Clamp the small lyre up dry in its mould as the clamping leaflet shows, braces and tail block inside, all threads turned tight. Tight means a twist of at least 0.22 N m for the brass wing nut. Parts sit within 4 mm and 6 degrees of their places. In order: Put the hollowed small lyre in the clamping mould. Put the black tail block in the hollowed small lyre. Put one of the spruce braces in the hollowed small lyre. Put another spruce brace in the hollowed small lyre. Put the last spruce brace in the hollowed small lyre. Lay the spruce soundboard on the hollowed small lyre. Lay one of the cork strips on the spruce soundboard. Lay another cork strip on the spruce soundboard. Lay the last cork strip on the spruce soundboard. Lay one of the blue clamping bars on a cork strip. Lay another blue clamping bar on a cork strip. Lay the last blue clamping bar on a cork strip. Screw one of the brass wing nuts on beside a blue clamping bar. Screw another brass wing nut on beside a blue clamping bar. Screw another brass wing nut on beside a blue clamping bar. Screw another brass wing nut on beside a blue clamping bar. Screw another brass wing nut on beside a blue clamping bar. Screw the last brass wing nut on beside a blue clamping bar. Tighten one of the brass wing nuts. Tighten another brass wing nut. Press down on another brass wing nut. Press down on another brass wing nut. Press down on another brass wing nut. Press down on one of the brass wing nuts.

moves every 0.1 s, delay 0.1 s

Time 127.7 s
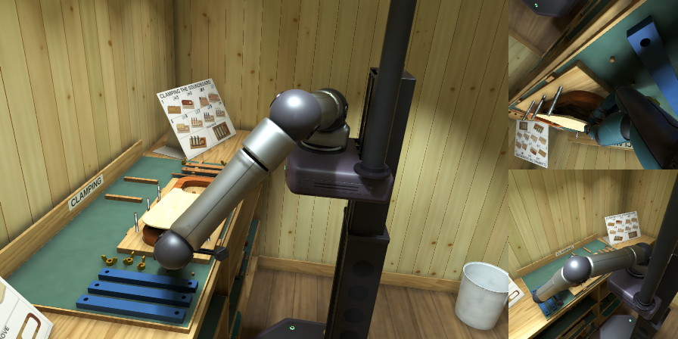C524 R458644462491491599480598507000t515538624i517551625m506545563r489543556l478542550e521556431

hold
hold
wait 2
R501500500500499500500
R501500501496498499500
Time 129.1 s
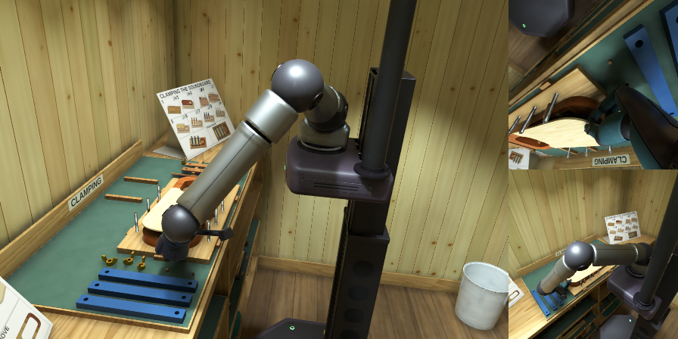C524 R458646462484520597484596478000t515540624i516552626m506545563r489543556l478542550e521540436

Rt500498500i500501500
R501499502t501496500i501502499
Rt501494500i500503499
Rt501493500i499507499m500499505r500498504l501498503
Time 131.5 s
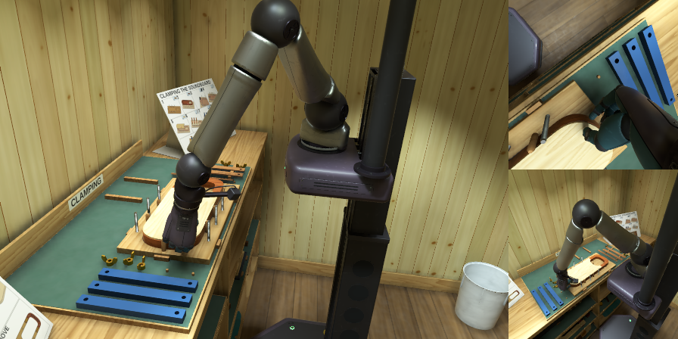C524 R461649460478569569495570429007t515532624i515564626m507543574r490540566l478539560e510516459

R502484499
R501485500i500498500
hold
hold
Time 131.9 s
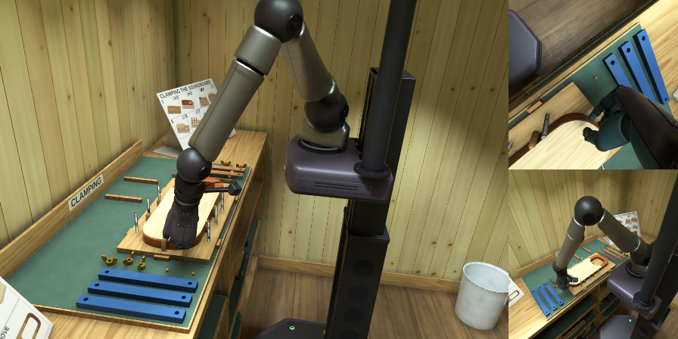C524 R461645459478569569495570428005t515532624i515561626m507543574r490540566l478539560e512513461

hold
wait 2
R501489501
R501481501
R501481501
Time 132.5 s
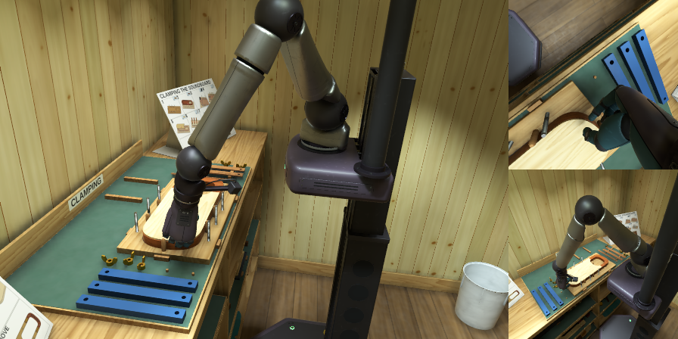C524 R461644459478569569495570428005t515532624i515561626m507543574r490540566l478539560e513512462

hold
hold
hold
hold
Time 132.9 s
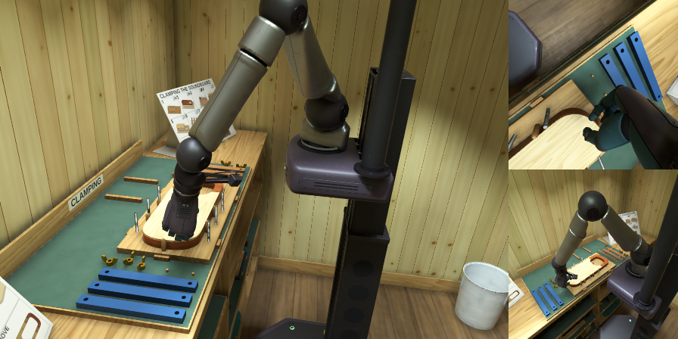C524 R461640459478569569495570428005t515532624i515561626m507543574r490540566l478539560e514510463

hold
Rt499496501i500507501m499500504
Rt499483503i499522502m499504521
Rt499467502i504534501m498527543
Rt500462498i507534498m499551544
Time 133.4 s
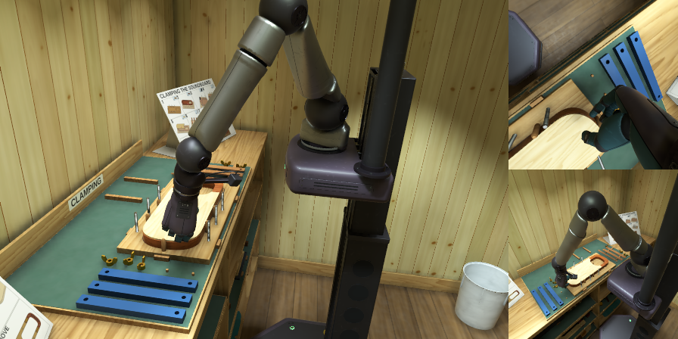C524 R461640459478569569495570428034t514516627i515582628m505548598r490540566l478539560e514510463

Rt501472496i507524496m500556527
Ri505512497m502535507
Rm502517500
hold
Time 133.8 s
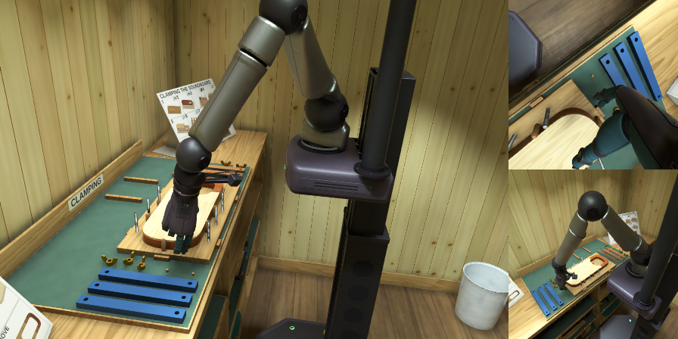C524 R461640459478569569495570428096t515488623i523606624m506603625r490540566l478539560e514510463

R501497501500501500500t500505501i501492501m500493500
R501486504499505500500t500511501i500484501m500488500
R501474510497510499500t500515501i500486501m500488500
R500471526495521499500t500513500i500488500m500488500e507480523
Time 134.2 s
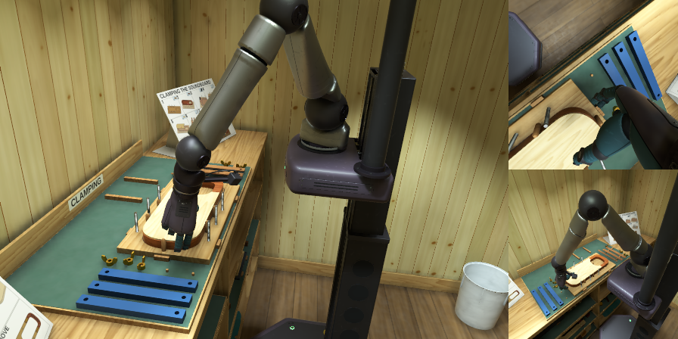C524 R461637460481570569493569428079t515499624i524591625m506594625r490540566l478539560e515508465

R500477543492530499500t500512500i500488500m500488500e502481528
R500487556491538499500t500513500i500489500m500488500
R501495562490541500500t500513500i500488500m500488500
R501500565490542501500t500511500i500489500m500488500
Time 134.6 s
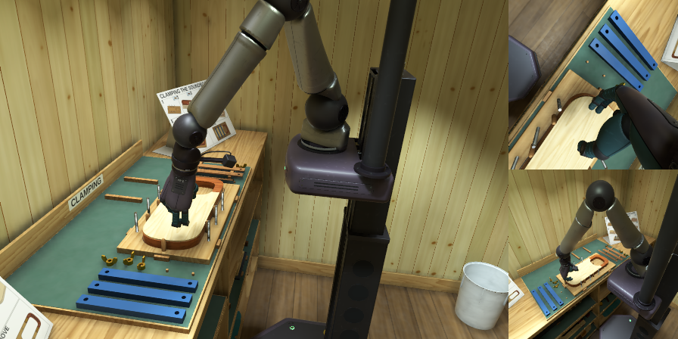C524 R462632474506576565467563429049t515514624i524578626m506579625r490540566l478539560e515503474

R502503566490542503500t500509500i500495500m500495500
R502503566490542504500t500502500i500496500m500495500
R503504566491542505500t500503500
R503504567492542506500i500497499
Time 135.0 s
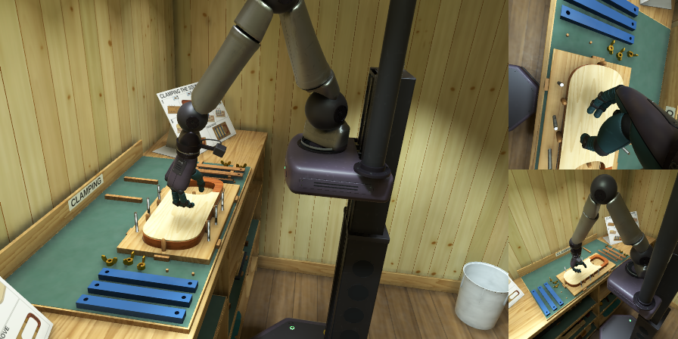C524 R464633494529583548436554445034t515521624i524570626m506571625r490540566l478539560e511500486

R504504567492542506500t501512497i499493498m500494498r500501498l501501498
R504504567493542507500t500504499i500498499m500497499r500500499l501500500
R505504567494542508500t499499500i500502501m500501500
R505505567495542509500r500500501l500500501
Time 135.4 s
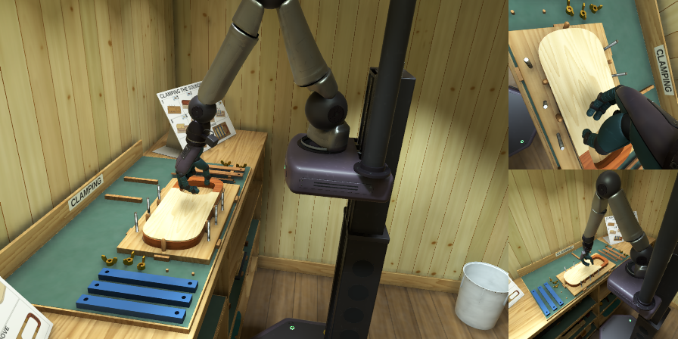C524 R466635514539589524414545477025t515527623i523567625m506568624r490540565l479539559e508498498

R506505567497541510500
R507505567498541510500
R507504566499541510500
R507505566500542510500
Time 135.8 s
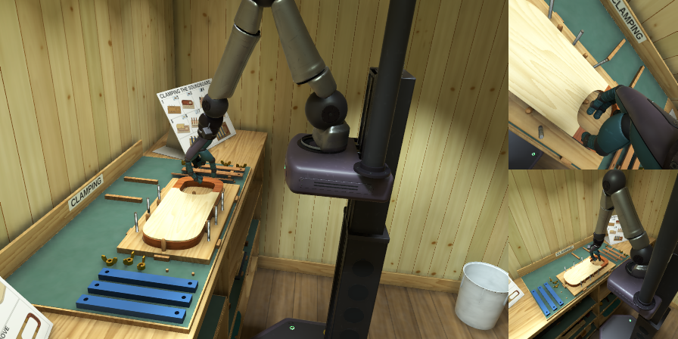C524 R468637534536593504408535517031t515524624i523569626m506570625r490540566l479539560e506498512

R507505565501542511500
R507505565502542511500
R508505564503542510500
R508505564504542510500e491509524
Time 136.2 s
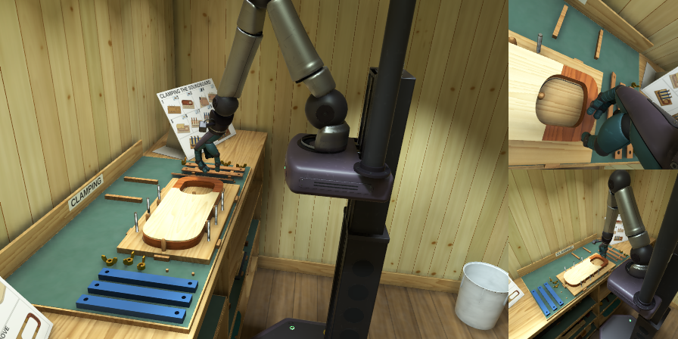C524 R470638553524597491422525557031t515524624i523569626m506570625r490540566l479539560e506500523

R508505563505542509500e486512517
R508505563506542508500e481515509
R508505562507541507500e473519497
R506505555507537506500e467524484
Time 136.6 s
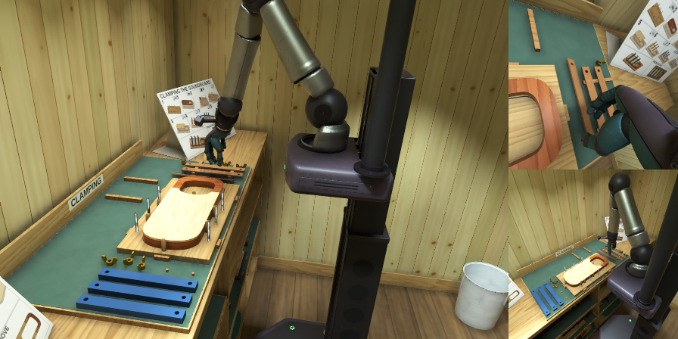C524 R472640573510599489454515587031t515524624i523569626m506570625r490540566l479539560e500504528

R506505547507532505500
R505506541507529504500
R505507540507527503500e438567429
R502507540508527503500e435586422
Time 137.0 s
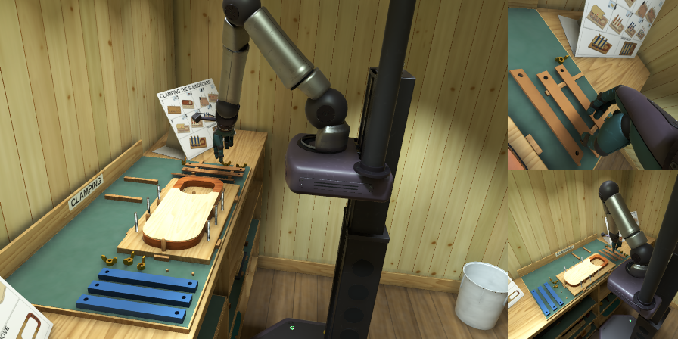C524 R474643588503600493486508599031t515524624i523569626m506570625r490540566l479539560e486515517

R500508537508526502500e445594432
R501513529507522502500e461584454
R503518521505517501500e474568474
R503516512e485544487
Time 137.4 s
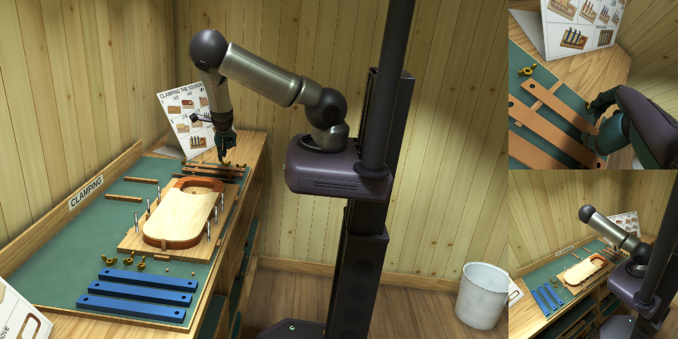C524 R474647598500600500511500599031t515524624i523569626m506570625r490540566l479539560e470542500

R502510506502505500500e493522494
hold
hold
R501500500
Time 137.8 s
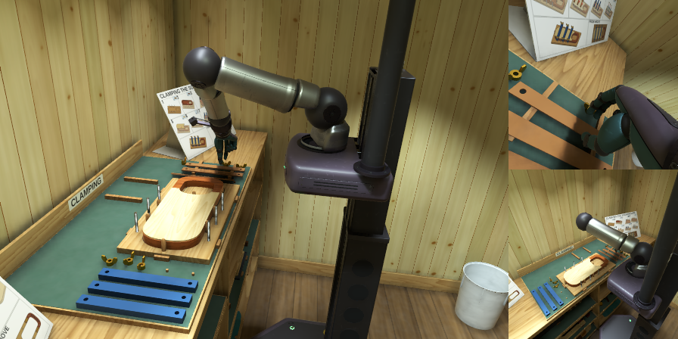C524 R474650599500600501515499599031t515524624i523569626m506570625r490540566l479539560e469547499

hold
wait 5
R501510500
R500519500
R500524500
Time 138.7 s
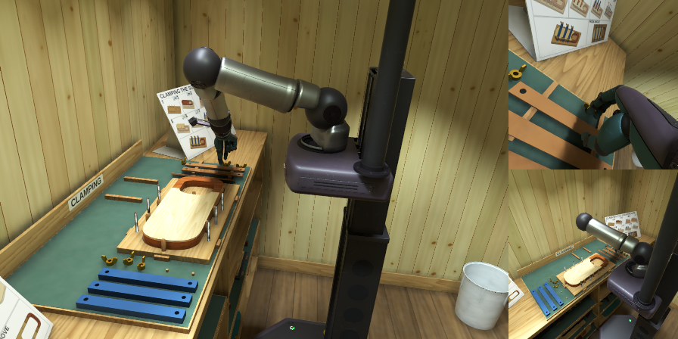C524 R474651599501600501515499599031t515524624i523569626m506570625r490540566l479539560e468548500

R500521500
R501514500
R502507500
hold
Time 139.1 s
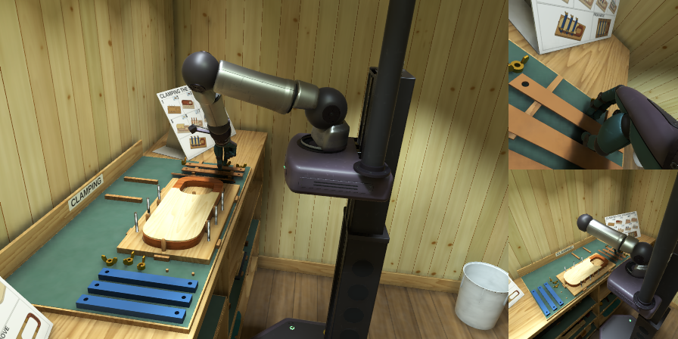C524 R474657599501600501515499599031t515524624i523569626m506570625r490540566l479539560e467550502

Rt500504500i500495500m500496500
hold
Rt500504500m500496500
Rt501510498i500495499m500496499r500500499l500500499
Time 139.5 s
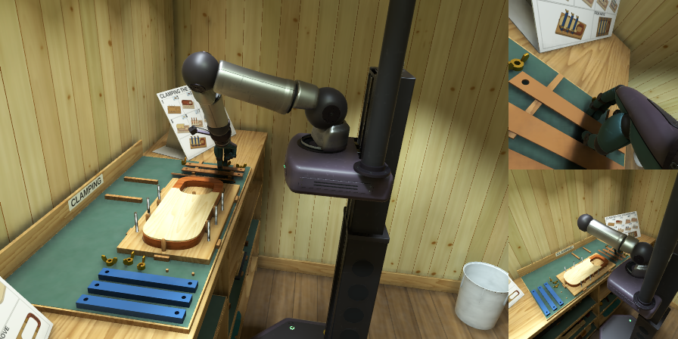C524 R474658599500600501515499599025t515527624i523566626m506566625r490540566l479539560e467550503

Rt503524492i499488496m500490496r500500497l501500497
Rt504533487i498483494m499486494
Rt503527490i498485495m499487495r500500497l501501497
Rt503525491r500500497l501500497
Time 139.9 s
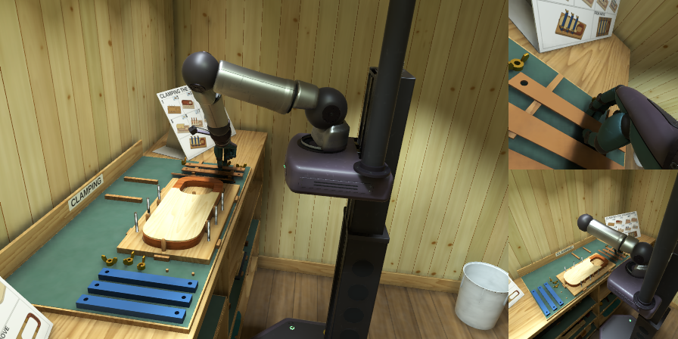C524 R474658599500600501515499599020t515530624i524565625m506565625r490540563l479539557e467550503

Rt502521493i498488496m500490496l500500498
Rt502516495i498491497m500493497r500500497l500500498
Rt501512497i499493498m500495498l500500498
Rt501509498i499495499m500496499r500501497l500501498
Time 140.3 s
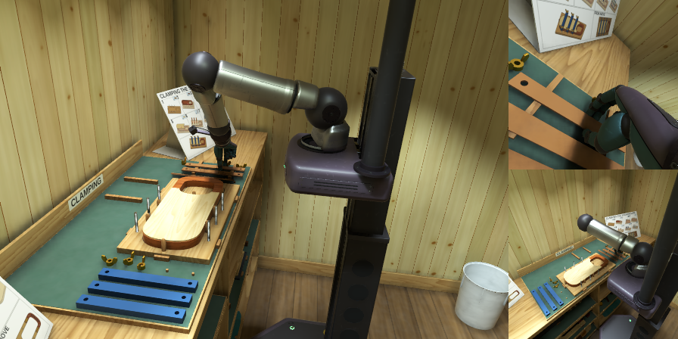C524 R474658599500600501515499599021t515529624i524565625m506565625r490540560l479540554e467550503

Rt501507498m500497499r500501497l500501498
R501499500t501507498i499496499
R501497500r500501499l500501499
R501494500t501509498i499494499m500496499r500502499
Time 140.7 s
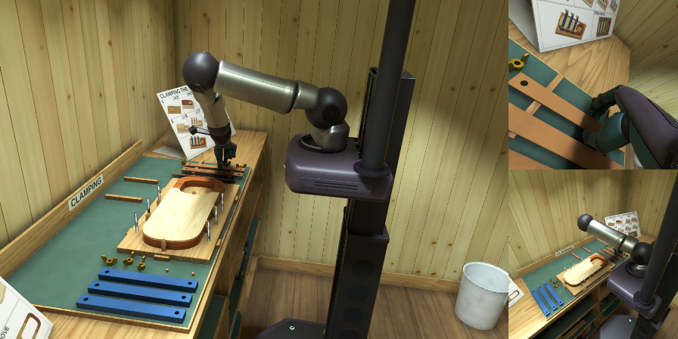C524 R474658599501600501515499599022t515528624i523565625m506565625r490541557l478541552e467550502

R500488495t501514497i499492498m500494498
R500484488t502516496
R498481471t502515496i499492498m500493498
R496480456t501512497i499493498m500495498e515501441
